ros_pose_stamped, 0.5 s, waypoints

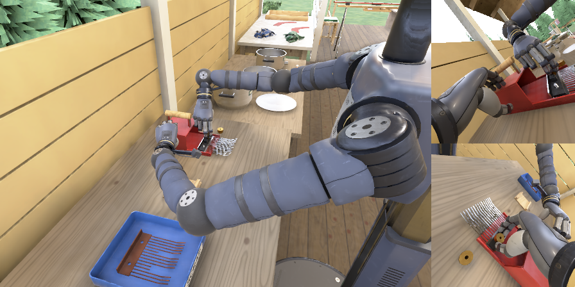R 571 -188 42, -1 2 -100, -41 91 2, 24, tips 15 27 124, 24 67 125, 6 65 125, -10 40 66, -21 39 60. L 657 -69 67, 35 -63 -69, -33 61 -72, 48, tips 15 -15 124, 21 -78 126, 4 -78 125, -13 -79 122, -28 -81 110. Base. Camera 157 630 628, 35 -74 -57, -91 -42 0
right_pose: {position: {x: 0.5708, y: -0.1876, z: 0.0420}, orientation: {x: 0.211, y: -0.977, z: -0.011, w: 0.004}}
right_gripper: {position: 0.0235}
right_thumb: {thumb_x: 0.0149, thumb_y: 0.0274, thumb_z: 0.1243}
right_index: {index_x: 0.0237, index_y: 0.0672, index_z: 0.1249}
right_middle: {middle_x: 0.0061, middle_y: 0.0647, middle_z: 0.1254}
right_ring: {ring_x: -0.0100, ring_y: 0.0399, ring_z: 0.0660}
right_little: {little_x: -0.0212, little_y: 0.0390, little_z: 0.0596}
left_pose: {position: {x: 0.6566, y: -0.0693, z: 0.0671}, orientation: {x: -0.226, y: 0.892, z: -0.379, w: 0.100}}
left_gripper: {position: 0.0481}
left_thumb: {thumb_x: 0.0151, thumb_y: -0.0152, thumb_z: 0.1244}
left_index: {index_x: 0.0207, index_y: -0.0783, index_z: 0.1259}
left_middle: {middle_x: 0.0041, middle_y: -0.0784, middle_z: 0.1252}
left_ring: {ring_x: -0.0128, ring_y: -0.0789, ring_z: 0.1217}
left_little: {little_x: -0.0278, little_y: -0.0807, little_z: 0.1097}
base: {forward: 0.0000, left: 0.0000, turn_left: 0.000}

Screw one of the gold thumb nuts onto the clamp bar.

right_pose: {position: {x: 0.5727, y: -0.1877, z: 0.0395}, orientation: {x: 0.112, y: -0.994, z: -0.011, w: 0.002}}
right_gripper: {position: 0.0050}
right_thumb: {thumb_x: 0.0158, thumb_y: 0.0371, thumb_z: 0.1224}
right_index: {index_x: 0.0227, index_y: 0.0633, index_z: 0.1242}
right_middle: {middle_x: 0.0061, middle_y: 0.0589, middle_z: 0.1235}
right_ring: {ring_x: -0.0100, ring_y: 0.0399, ring_z: 0.0630}
right_little: {little_x: -0.0212, little_y: 0.0390, little_z: 0.0576}
left_pose: {position: {x: 0.6572, y: -0.0686, z: 0.0506}, orientation: {x: -0.230, y: 0.898, z: -0.363, w: 0.093}}
left_gripper: {position: 0.0332}
left_thumb: {thumb_x: 0.0152, thumb_y: -0.0149, thumb_z: 0.1243}
left_index: {index_x: 0.0208, index_y: -0.0773, index_z: 0.1248}
left_middle: {middle_x: 0.0051, middle_y: -0.0586, middle_z: 0.1209}
left_ring: {ring_x: -0.0129, ring_y: -0.0790, ring_z: 0.1217}
left_little: {little_x: -0.0277, little_y: -0.0809, little_z: 0.1097}
base: {forward: -0.0002, left: 0.0000, turn_left: 0.000}
